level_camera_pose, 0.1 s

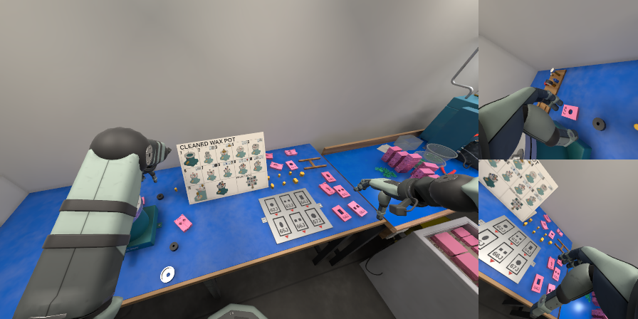R 395 426 274, 1 100 -1, -8 1 100, 81, tips 13 -10 103, 18 89 104, 3 90 105, -11 90 102. L -402 542 462, 0 100 0, 98 0 -21, 48, tips 13 -9 105, 20 -69 105, 5 -70 105, -9 -34 56. Base. Camera 1502, 0 67 74, 100 0 0
R599607319501600499492501600081t500500500i500500500m500500500r500500500 L399635366500600500598500479048t500500500i500500500m500500500r500500500 B500500500

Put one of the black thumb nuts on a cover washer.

R599607318 L400642368500600500599500490048
